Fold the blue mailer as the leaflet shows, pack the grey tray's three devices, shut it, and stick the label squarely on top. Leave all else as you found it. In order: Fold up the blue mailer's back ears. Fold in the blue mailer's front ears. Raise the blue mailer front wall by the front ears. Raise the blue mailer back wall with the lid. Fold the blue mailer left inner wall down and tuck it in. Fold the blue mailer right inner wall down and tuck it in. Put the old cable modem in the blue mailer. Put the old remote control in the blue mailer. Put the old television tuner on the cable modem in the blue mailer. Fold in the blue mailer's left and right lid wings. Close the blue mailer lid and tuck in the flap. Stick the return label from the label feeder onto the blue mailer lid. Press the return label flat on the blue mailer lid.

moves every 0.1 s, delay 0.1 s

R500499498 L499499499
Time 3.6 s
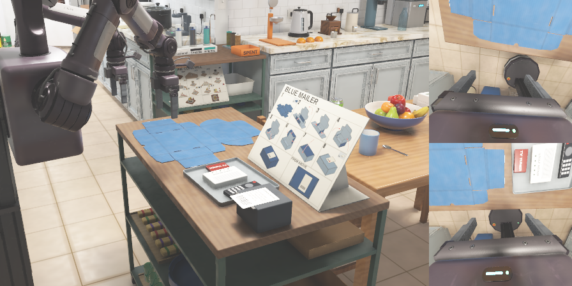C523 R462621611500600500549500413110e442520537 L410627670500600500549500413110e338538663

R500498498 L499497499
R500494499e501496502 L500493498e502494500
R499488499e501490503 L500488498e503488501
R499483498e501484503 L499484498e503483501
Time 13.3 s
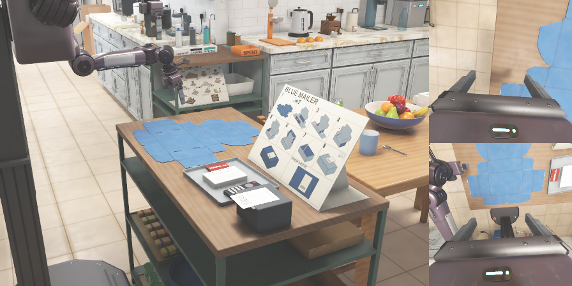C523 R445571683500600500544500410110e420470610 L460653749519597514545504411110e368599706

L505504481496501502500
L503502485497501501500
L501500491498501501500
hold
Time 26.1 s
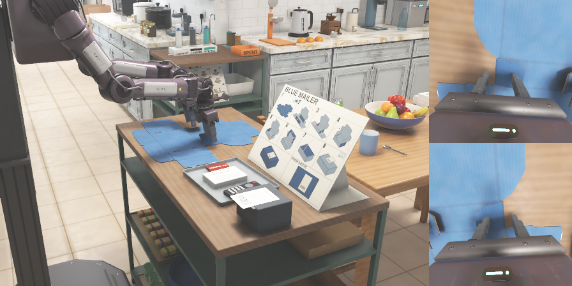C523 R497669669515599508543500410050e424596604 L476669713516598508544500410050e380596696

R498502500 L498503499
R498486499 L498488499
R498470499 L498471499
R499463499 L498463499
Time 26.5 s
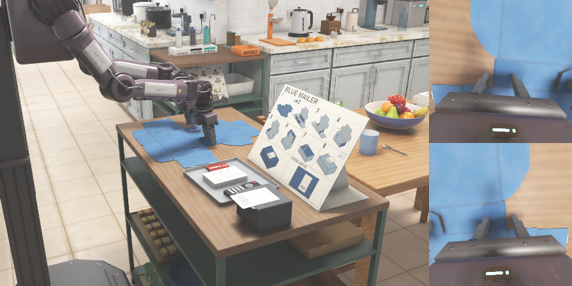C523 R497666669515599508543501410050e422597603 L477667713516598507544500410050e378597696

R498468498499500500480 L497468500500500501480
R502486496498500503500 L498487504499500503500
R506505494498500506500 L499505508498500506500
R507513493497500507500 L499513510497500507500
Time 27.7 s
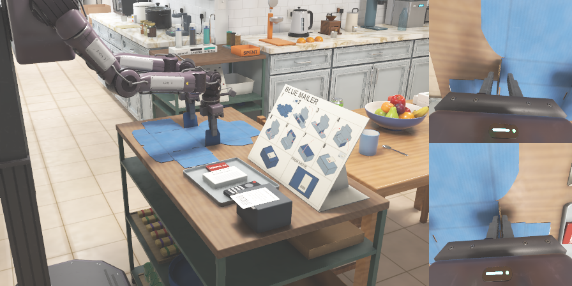C523 R500662665505600502543500410003e427593607 L476662717505600502543500410028e385592697

hold
hold
R499499498500500500500
hold
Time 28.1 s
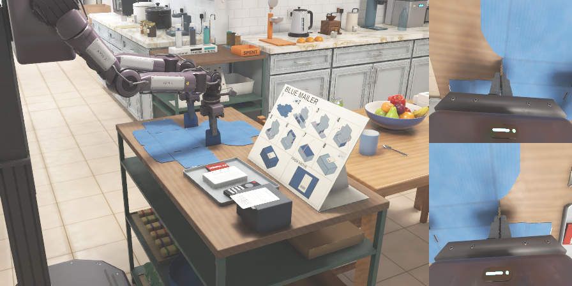C523 R500662666505600503543500410002e427593608 L476662717505600502543499410002e385592697

hold
R498498497501500496500 L496498500503500496500
R496497496503500491500 L494496499505500491500
R493496494505500486500 L491495498507500487500
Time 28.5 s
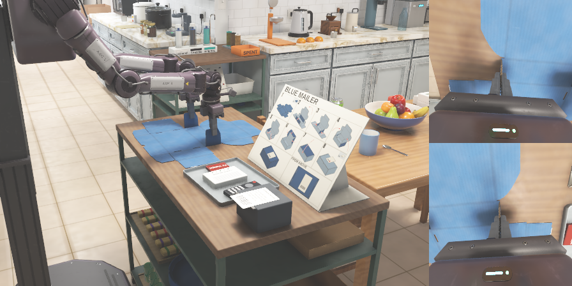C523 R500661666509599505544501410002e424596604 L476661717509600504543499410002e380595697

R492495494506501484500 L490495498509500484500
R492496494507501483500 L490496498509500484500
R493497494507501483500 L491497498509500483500
R493498495506501483500 L491498498509499483500
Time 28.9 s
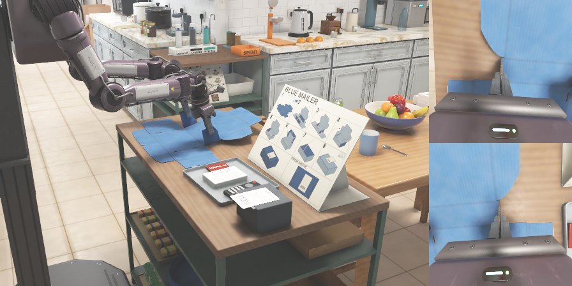C523 R497659664528595515544501410002e416602593 L473659715529595513543499410002e367602697

R493498495506501483500e497502460 L491498497509499484500
R492499494507500483500 L491499497509500483500
R492500494507500483500 L490500497509500483500
R491501494507501483500 L490502496508500483500
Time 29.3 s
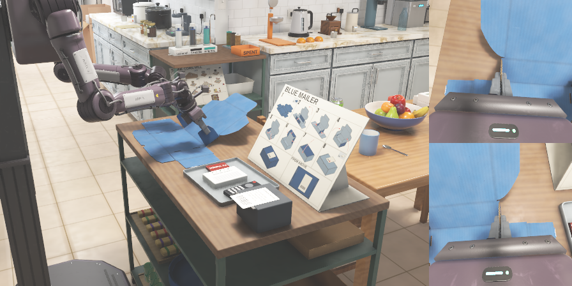C523 R494658663551582526544501410002e413604576 L470658714551582524544499410002e351604705

R491502495507501484500 L490503497508500484500e483496515
R492503495507501484500 L490504497508500484500
R492504495507500485500 L490505497508500485500
R492505495505500490500 L490507497505500490500
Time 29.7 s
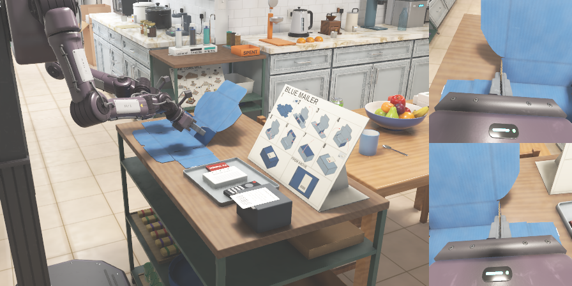C523 R489658661572560535544500410002e410603564 L465658712572560534543499410002e341603711

R492507495502501495500 L490508497503500495500
R491509495 L489510496
R490511494 L488512496
R490513494 L488514495
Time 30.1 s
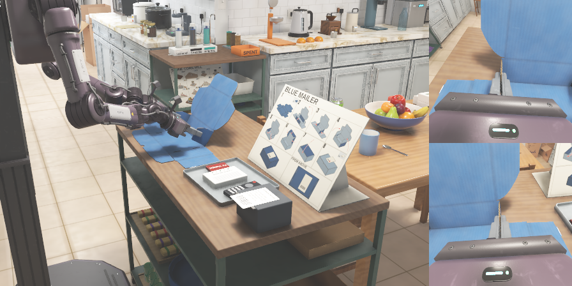C523 R487659660578550538544501410002e408603564 L463659711578550537543499410002e339603710

R490514494 L488516495
R492513495 L490515497
R495511496497500506500 L493513498498500507500
R500507498494500511500 L498508500495499512500
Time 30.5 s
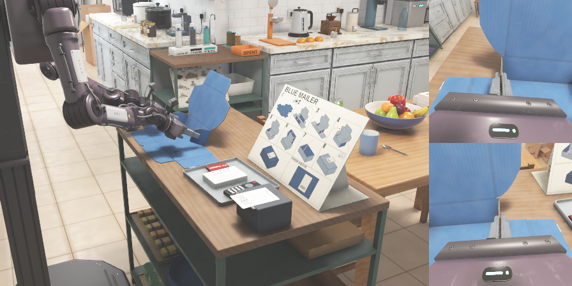C523 R485660659578550538544501410002e407603563 L461660709579549537543499410002e338603709

R503503500491501517500 L501504501492499518500
R505501501490501519500 L503502503491500520500
R506501501491500518500 L503502503492500519500
R506501501492500517500 L504502503493500518500
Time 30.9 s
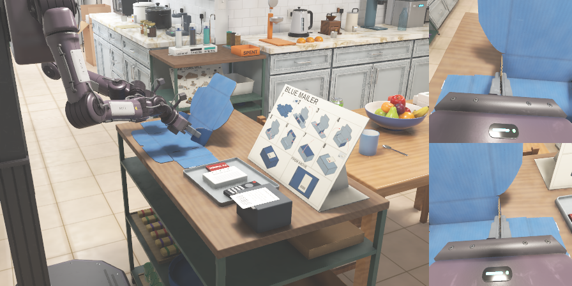C523 R487659660564570532544501410002e410603566 L463659710565569530543499410002e342603710

R506501501492501517500 L504502503493499518500
R506501501492501516500 L504501504493499518500
R507501501492501516500 L504501504493500517500
R507501501492501516500 L504501504493500517500
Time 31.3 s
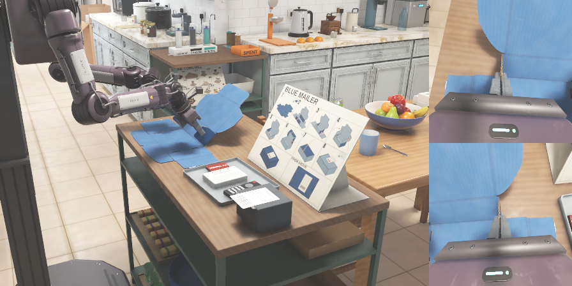C523 R490659661546585524544501410002e411605575 L466659712547585522543499410002e349604704

R507501501492501516500 L505501504494499517500
R506501500492501514500 L504501504494499515500
R505501500493501512514 L503501503495500513514
R502500499496500507500 L500500502497500508500
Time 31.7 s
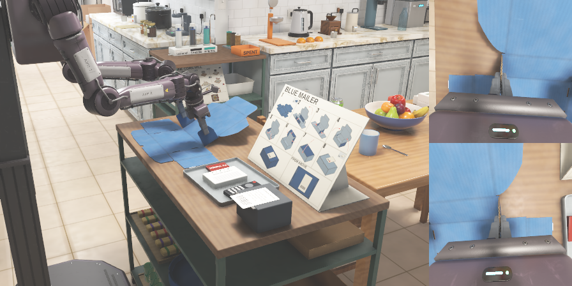C523 R493659662525596513544501410002e414603592 L469659713526596512544499410002e364603697

hold
L497499500
hold
hold
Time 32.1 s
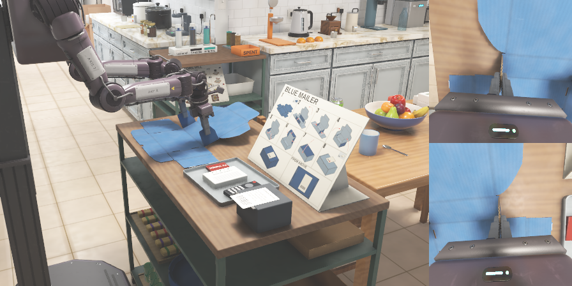C523 R494659662518598510544501410016e416602596 L469659714519598508544499410016e369601696

hold
hold
hold
hold
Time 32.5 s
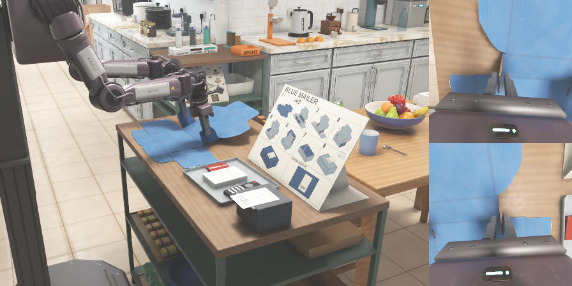C523 R494659662519598509544500410016e417602596 L469659714519598509544500410016e369601696

hold
hold
hold
L499500500
L499500500
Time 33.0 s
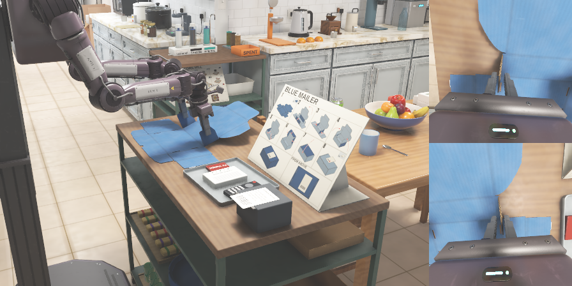C523 R494659662519598509544500410016e417602596 L469659714519598509544500410016e369601696

hold
hold
R479500489500500500534 L478499491500500500534
R460500478 L457500484
R454501470 L448501485
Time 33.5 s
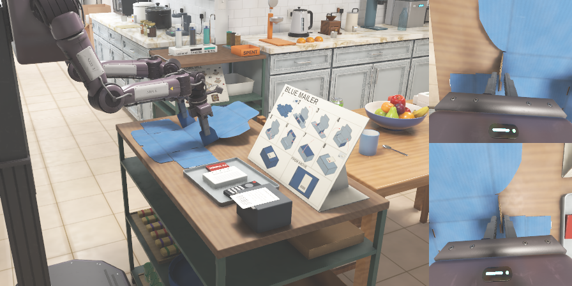C523 R491659661519598509544500410016e413603594 L466660713519598509544500410016e365603695

R459502466 L448502491
R470507461499501501500 L450507502500500501500
R479511457499501502500 L453511511500500502500
R483512455499500502500 L455512516499500502500
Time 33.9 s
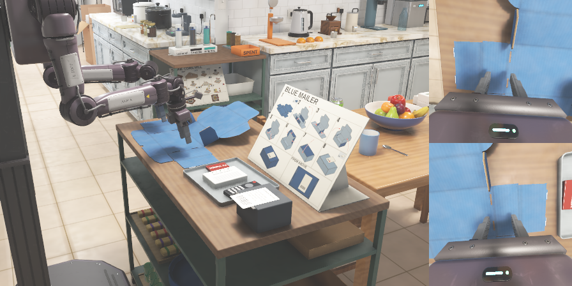C523 R473661645519598509543500410050e397608579 L443661708519598509543500410050e343607691

R482511454 L454511517
R482511453499500501500 L453511517500500501500
R483510456499500502500 L455510516500500502500
R489506474 L473506509
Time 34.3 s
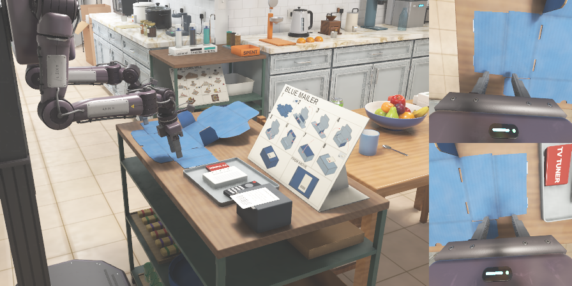C523 R465667622516598508543500410050e379606571 L420667717517598508543500410050e324606683

R497502492 L492502503
hold
hold
hold
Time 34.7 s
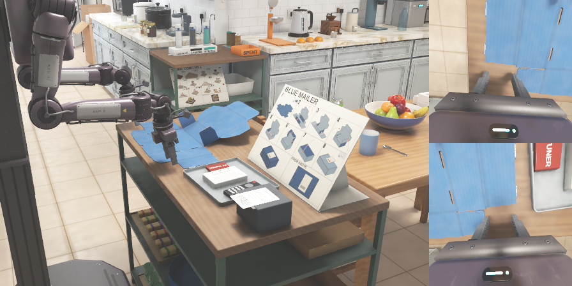C523 R464668618515599508543500410050e378606571 L416668718516598508543500410050e324606682

hold
R497499499 L498498498
R498499499
hold
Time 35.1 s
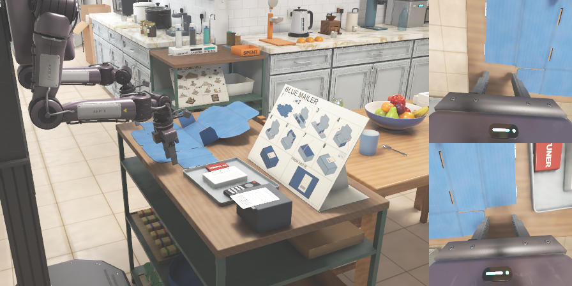C523 R464668618515599508543500410050e377606570 L416668718516598508543500410050e323606682

L499500500
hold
hold
R496507499e504499492 L497506497e497499506
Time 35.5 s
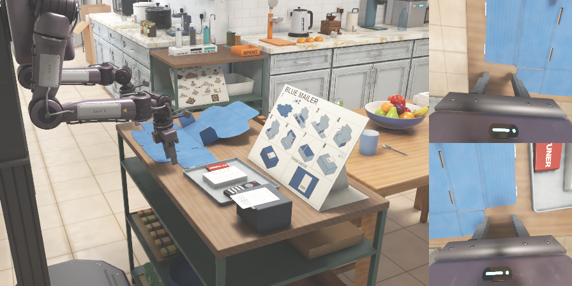C523 R464668618515599508543500410050e377606570 L415668718516598508543500410050e323606682

R495514498e504498489 L495513495500499500500e495498509
R497512498 L496512496e496499507
R498507501 L499506497e499500504
R498502503 L501502496
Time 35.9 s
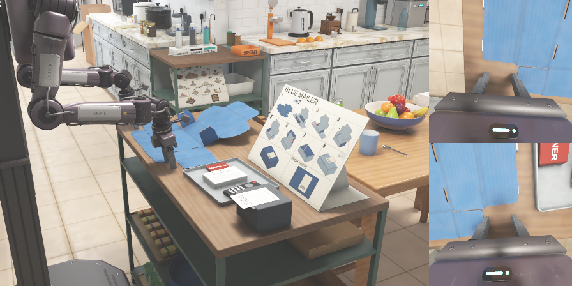C523 R462672617515599508543500410050e379605567 L414672717515598508544500410050e321605685

R497500505 L502501495
R497500505 L502500495
R497500504 L502500495
R497497504501499500500 L502497495
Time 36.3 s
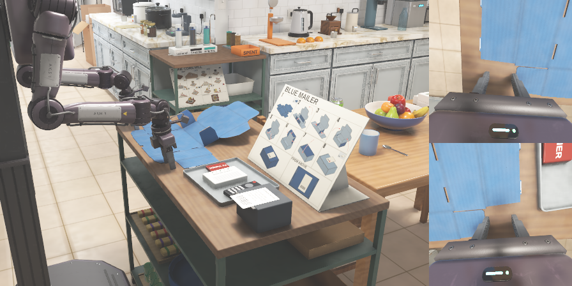C523 R462673618515599507543500410049e379605567 L415672716515598508545501410049e321605686

R497493504 L501493495
R497489505 L501490494
R496488505 L502488494
R496487506 L502487493
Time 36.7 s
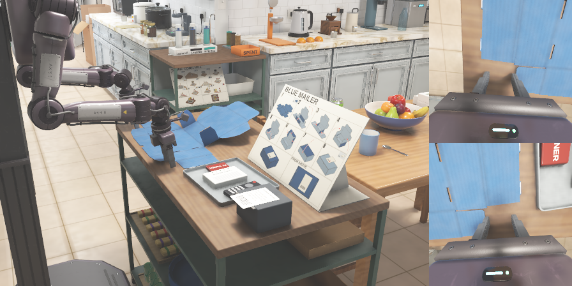C523 R462670619516599507543499410049e378605567 L415670715515598509545501411049e321605686

R496487507 L503487492
R495488508 L503488491
R496491507 L503490492
R500500498 L499499500
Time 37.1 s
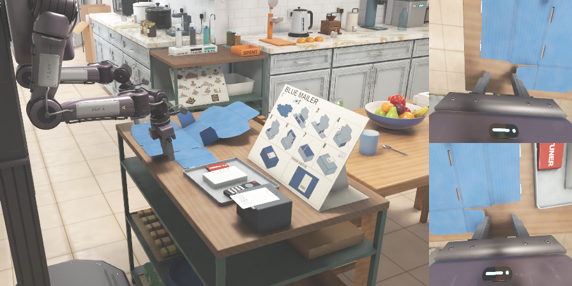C523 R461664620516598507544499410049e377605569 L416664714515598509544501410049e322605684

R504509490 L494509509
R503517490 L494517510
R500520496 L497521503
R498513501 L500514497
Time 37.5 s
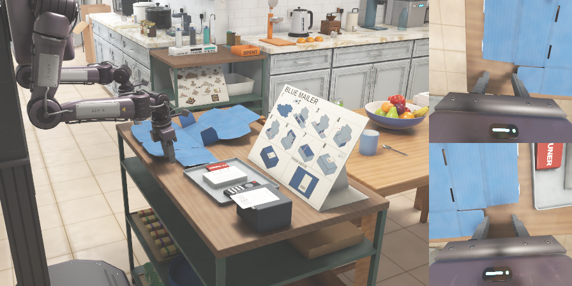C523 R462669618515599508544500410050e378605568 L414669716515599508544500410050e321605684

R497502506501500498500 L502502494501500498500
R497491507503500492500 L504490493503500492500
R496482508506500486500 L504481492506500486500
R494477512508500484500 L506477488508500483500
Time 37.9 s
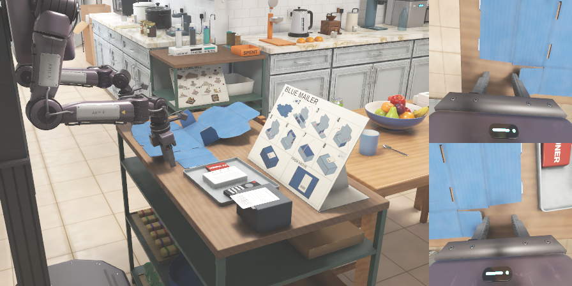C523 R462669620523597511544500410050e377603558 L416669714523597512544500410050e314603690

R493477516509500483500 L508478484508500483500
R492480521509500483500 L510481480507500483500
R491484524508500483500 L512484477507500483500
R490490526508500483500 L513490476508500483500
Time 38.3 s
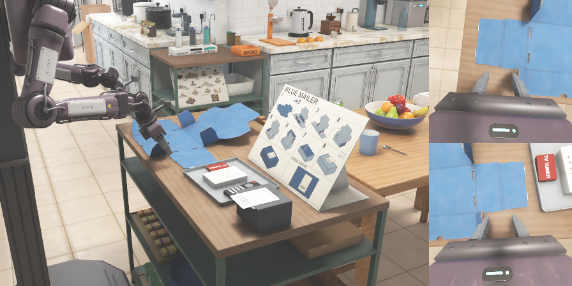C523 R458659628547585523544501410050e384595541 L420659707547585523544500410050e307595708

R489496525508500483500 L512496475508500483500
R488503524508500483500 L511503475508500483500
R488508523508501483500 L510510476508500483500
R490514520508501483500 L508516480508500483500
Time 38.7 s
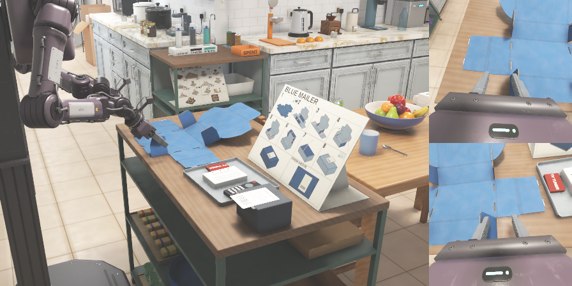C523 R454659639567567533544500410050e384598546 L426659696567567532544500410050e312599705

R493519516507500484500 L507519485508500484500
R496520511505499490500 L505520490505500490500
R497518506502500496500 L503519494
R498512502 L501512497
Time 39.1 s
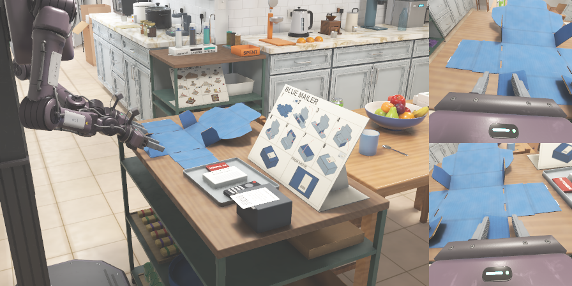C523 R451667646578550538544500410050e381602554 L429667690578550538544500410050e316602697

R499503500 L500502499500500500500
R498488499 L499487500
R499471499 L499470500
R500464499 L499464500
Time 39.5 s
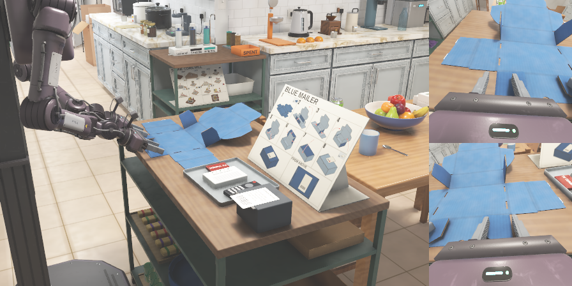C523 R450667646578549538543500410050e380601554 L429667690578549538544500410050e316602697

R499469498500500500480e503495489 L498469500500500500480
R499488494e504496491 L496487503
R500507491 L493506505
R499514490 L491515506
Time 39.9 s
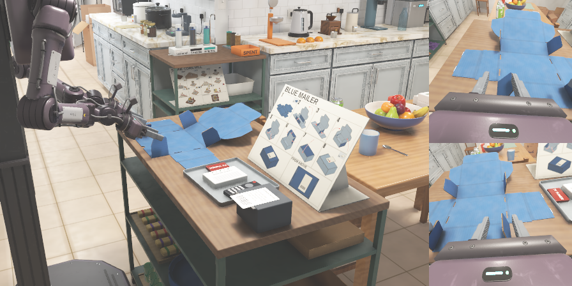C523 R450655645578550538543500410050e381599549 L429655690578550538544500410050e312600700

R499513491 L491515506
R499508494 L494509504
hold
R499500499
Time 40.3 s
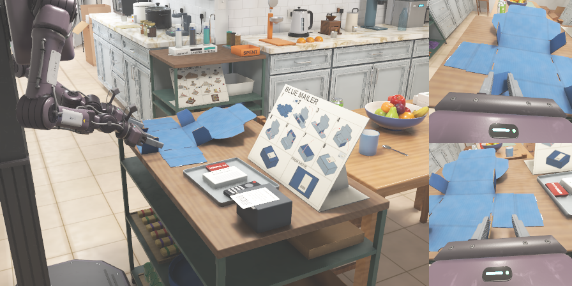C523 R450661641578550538543500410050e381599547 L426661692578550538544500410030e311599701

L500499500500500500470
R500500499500500500463
hold
L499500500
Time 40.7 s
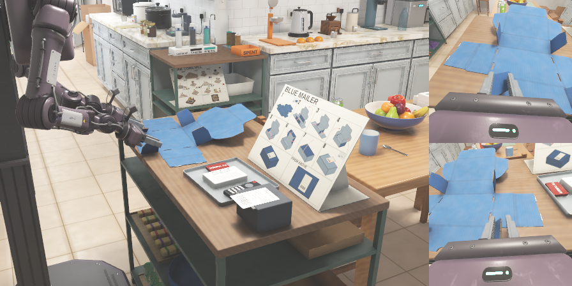C523 R450661641578550538543500410016e381598547 L426661693578550538544500410030e311599701

R499503497
hold
hold
hold
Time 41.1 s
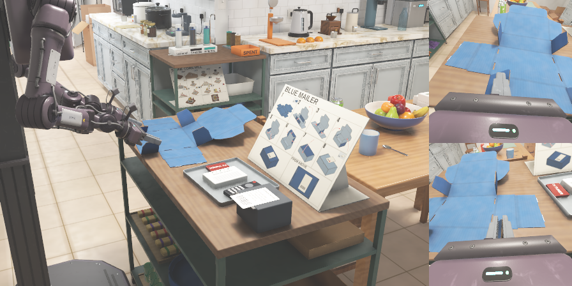C523 R450659642578549539544502410009e381598547 L425661693578550538544500410000e311599701

hold
hold
L502500499
L503500499e504501502
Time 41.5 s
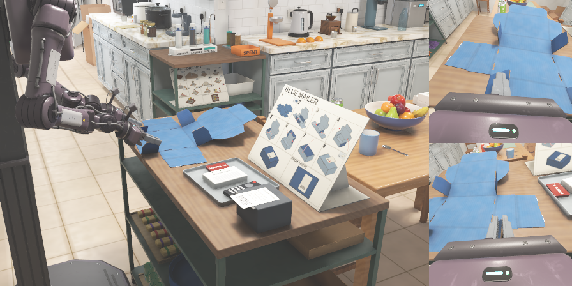C523 R450659642578549539544503410009e381598547 L426661693578550538544500410000e311600701

hold
hold
hold
L500499503500503500540
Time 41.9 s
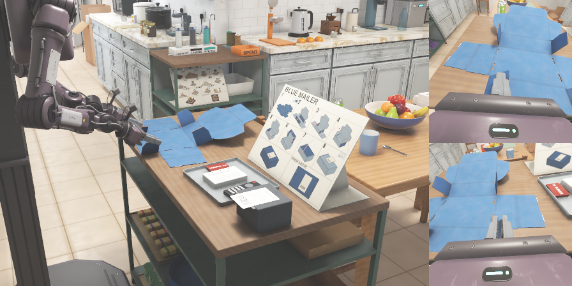C523 R450659642578549539544503410009e381598547 L426661693578550538544500410000e312600701

L501498506500506500540
L502498508500507500540
R500505497497500501536 L502498507500507500540
R500503497 L500498506500505500540
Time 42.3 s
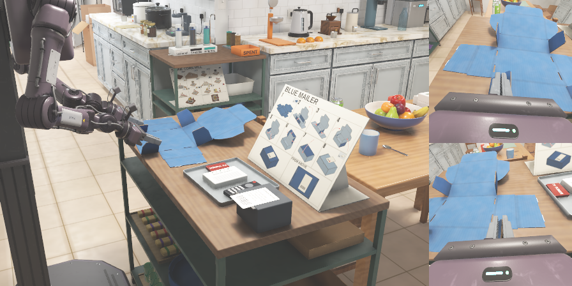C523 R450659642578549539544503410009e381598547 L427660696581550531536500407009e311597707

R500502497 L499495504500502500534
R500500498 L499486501
R499498500499501500514 L499481500500500500497
R493499503499502500500 L497491501
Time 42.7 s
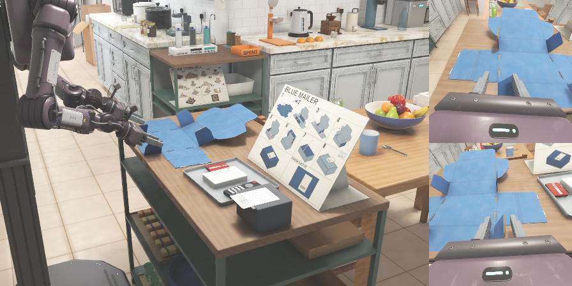C523 R451660641578550538544501410045e382598546 L427656697582550529533500406050e309595712

R487500506499504499500 L494503504
R485501508500505499500 L494509505
R486502508500505500500 L494510505
R486502507500505500500 L495510504
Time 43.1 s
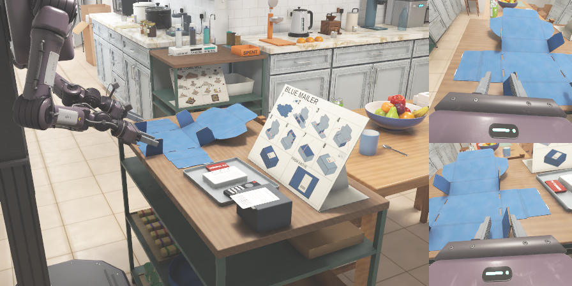C523 R446660644580550533538500408043e377600552 L425658699582550529533500406042e308593713

R487501506500505500500 L495509504
R492500504 L497505502
hold
hold
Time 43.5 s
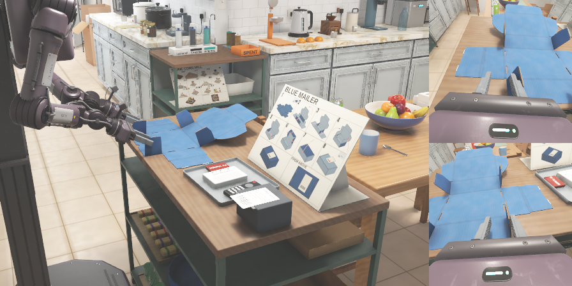C523 R441661647582550529533500406043e372601558 L423661701582550529533500406042e307593713

hold
hold
L499500499
R501500499
hold
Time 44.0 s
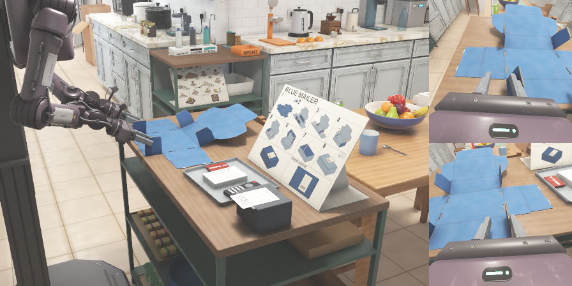C523 R441661647582550529533500406043e372601558 L423661701582550529533500406042e307593713

hold
R500500499
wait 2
R501499497500499500494 L496487502
R503499495500498500500 L493476504
